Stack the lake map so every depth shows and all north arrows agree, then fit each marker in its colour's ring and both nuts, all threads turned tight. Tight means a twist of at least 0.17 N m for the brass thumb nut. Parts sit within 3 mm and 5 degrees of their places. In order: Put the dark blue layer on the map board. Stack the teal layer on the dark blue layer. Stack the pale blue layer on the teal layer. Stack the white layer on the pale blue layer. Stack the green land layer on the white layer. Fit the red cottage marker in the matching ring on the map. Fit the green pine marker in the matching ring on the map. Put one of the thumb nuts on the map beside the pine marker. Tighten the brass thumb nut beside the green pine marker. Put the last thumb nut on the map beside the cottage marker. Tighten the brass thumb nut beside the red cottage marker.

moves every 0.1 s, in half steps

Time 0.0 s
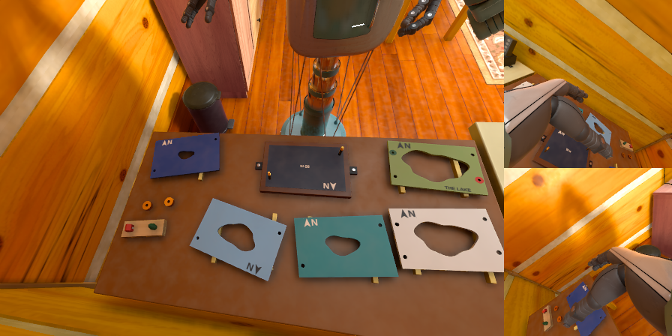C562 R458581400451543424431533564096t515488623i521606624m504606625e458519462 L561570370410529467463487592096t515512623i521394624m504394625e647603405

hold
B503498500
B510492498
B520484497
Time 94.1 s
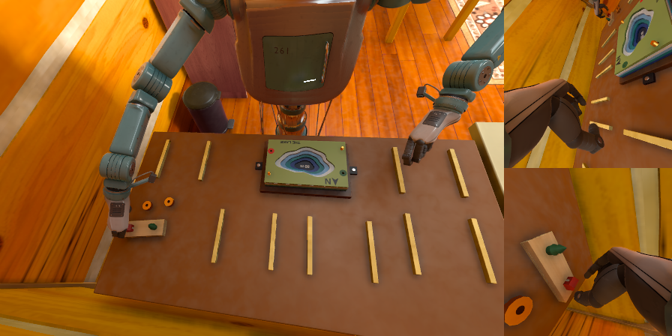C562 R382666290450586495509500400019t515523625i516571625m506544574e412616387 L597647325506589455578524558028t516483607i516424607m506457574e659586410

R496538499
R498534499
R500524500498500499500
R500514500
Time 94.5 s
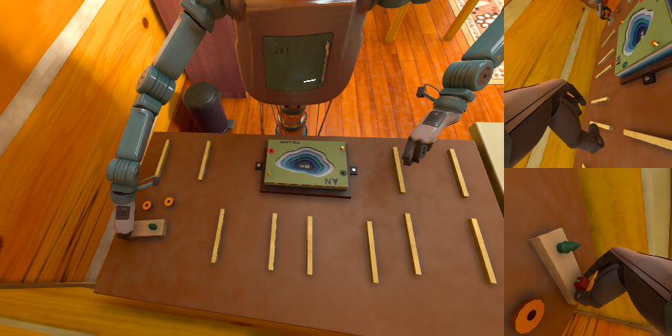C562 R381672290450587495509500400019t515523625i516571625m506544574e414618386 L597647325506589455578524557028t516483607i516424607m506457574e659586410

hold
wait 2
R502498501t500506500i500495500
R502498499502498501500
Rt500506500i500495500
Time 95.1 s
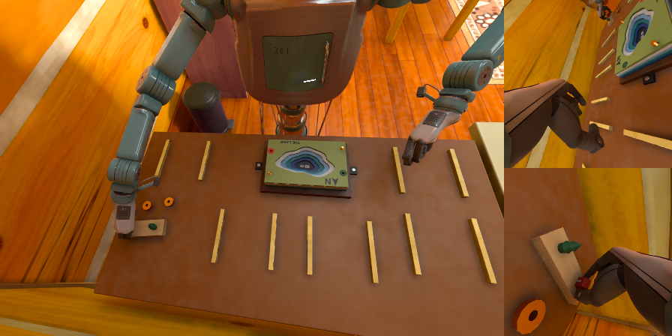C562 R381672290450586495510500400014t515527625i516568626m506544574e414618386 L597647325506589454578524557028t516483607i516424607m506457574e659586410

Rt500505500i500495500
Rt500504500i500495500
Rt500505500i500495500
Rt500503499i500497499
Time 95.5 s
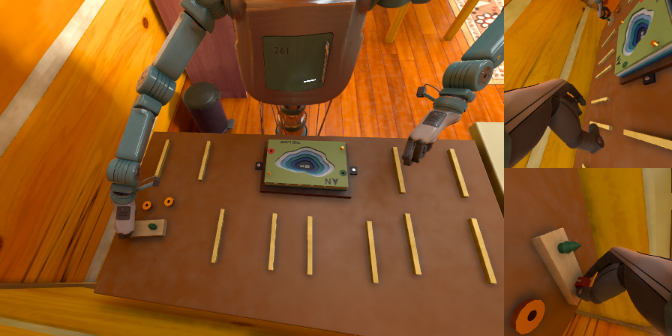C562 R381672290450586495510500401008t515531625i516564626m506544574e415618385 L597647325506589454578524557028t516483607i516424607m506457574e659586410

R500498500t501507497i501493497m500500498
R499494502t501511496i502489496m500500497
R499488502t501512496m500500497
R500482500i501489497m500500497
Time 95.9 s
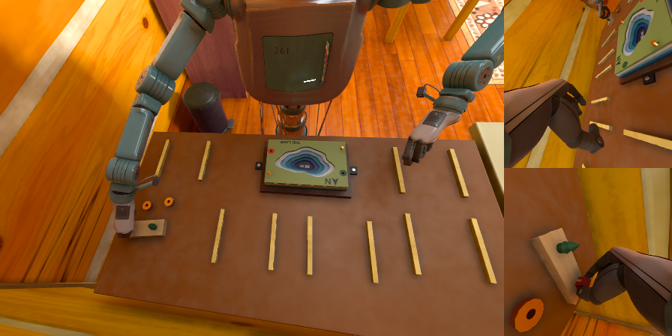C562 R381671290450586495510500401007t515532624i516563625m506544572e414617386 L597647325506589455578524557028t516483607i516424607m506457574e659586410

R501476498m500500497
R500464500m500500497e484482504
R500456500t501510497m500500497
R500462500
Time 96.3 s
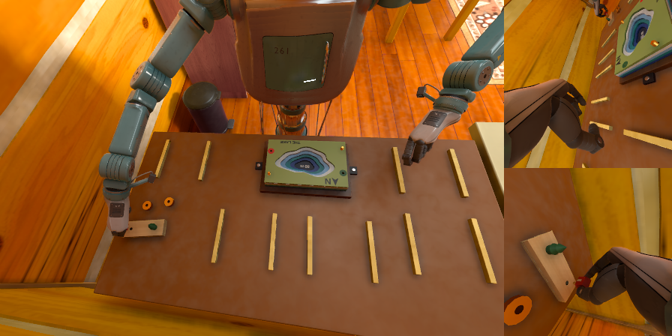C562 R381664290450586495510500401007t515532624i515563625m507544568e411614387 L597647325506589454578524557028t516483607i516424607m506457574e659586410

R500476500m500500497
R500488500 L500500500
Rm500500497
hold
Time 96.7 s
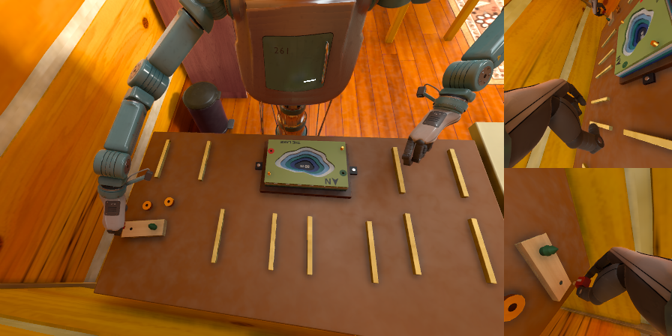C562 R382660290450586495510500401007t515532624i515563625m507544565e410613387 L597647325506589455578524557028t516483607i516424607m506457574e659586410

R500500500
Rt500511497m500501499
R507496504500498500500
R518492511500494500500
R536486522501488498500
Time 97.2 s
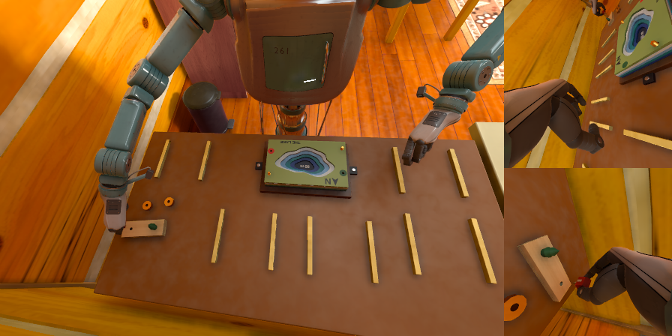C562 R383659291450586494512500401007t515532624i515563625m507545563e409613389 L597647325506589455578524557028t516483607i516424607m506457574e659586410

R552482530501482498500
R569478538501476498500
R579478545500474500500
R584482549500472500500
